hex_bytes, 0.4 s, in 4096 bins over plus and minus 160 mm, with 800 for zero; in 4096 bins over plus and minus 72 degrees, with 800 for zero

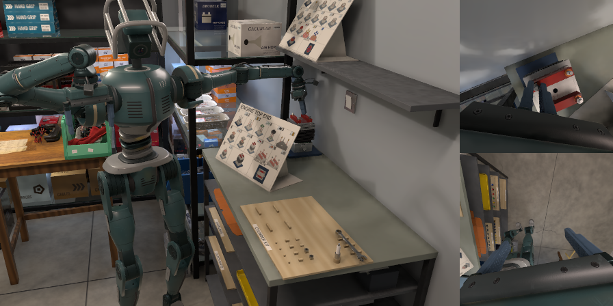R -411 424 1177, 0 100 0, -82 0 -58, 110. L 388 641 2039, 25 96 -11, -34 -2 -94, 12. Base. Camera 842, 0 40 92, 100 -1 0

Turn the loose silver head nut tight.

8008008008008008000008008008008037FF7FCC05800800800
